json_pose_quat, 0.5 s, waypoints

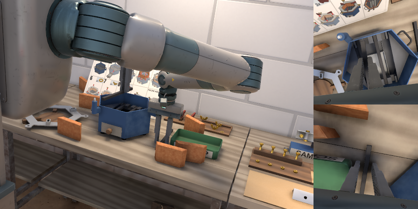R 573 -235 17, 0 0 -100, -4 100 0, 30. L 662 -10 162, 0 0 -100, -14 -99 0, 11. Base. Camera -499 -587 589, 88 32 -35, 38 -92 11
{"right": {"position": [0.573, -0.235, 0.017], "rotation": [0.002, -0.022, 1.000, 0.001], "gripper": 0.030}, "left": {"position": [0.662, -0.010, 0.162], "rotation": [0.002, -0.998, 0.068, 0.000], "gripper": 0.011}, "base": [0.000, 0.000, 0.000]}

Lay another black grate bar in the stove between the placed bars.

{"right": {"position": [0.573, -0.234, 0.017], "rotation": [-0.001, -0.021, 1.000, 0.000]}, "left": {"position": [0.661, -0.024, 0.155], "rotation": [0.002, -1.000, 0.000, 0.001], "gripper": 0.000}}
